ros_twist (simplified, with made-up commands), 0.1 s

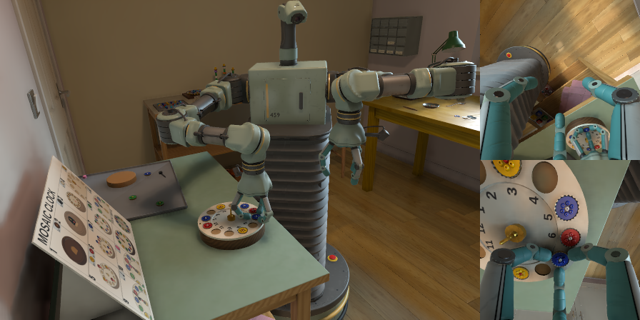R 500 -52 837, 0 1 -100, -27 96 1, 29, tips 0 -23 132, 20 10 132, -20 10 133. L 410 189 947, 0 0 -100, 90 44 0, 80, tips 0 48 147, 42 -24 147, -41 -24 146. Base. Camera 1308 112 1368, -89 -22 -39, -21 97 -6

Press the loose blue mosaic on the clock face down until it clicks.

right_twist: {linear: {x: -0.001, y: 0.001, z: 0.013}, angular: {x: 0.00, y: 0.00, z: 0.00}}
right_gripper: {position: 0.030}
right_thumb: {thumb_x: 0.000, thumb_y: 0.000, thumb_z: 0.000}
right_index: {index_x: 0.000, index_y: 0.000, index_z: 0.000}
right_middle: {middle_x: 0.000, middle_y: 0.000, middle_z: 0.000}
left_twist: {linear: {x: 0.000, y: 0.000, z: 0.000}, angular: {x: 0.00, y: 0.00, z: 0.00}}
left_gripper: {position: 0.080}
left_thumb: {thumb_x: 0.000, thumb_y: 0.000, thumb_z: 0.000}
left_index: {index_x: 0.000, index_y: 0.000, index_z: 0.000}
left_middle: {middle_x: 0.000, middle_y: 0.000, middle_z: 0.000}
cmd_vel: {linear: {x: 0.000, y: 0.000}, angular: {z: 0.00}}
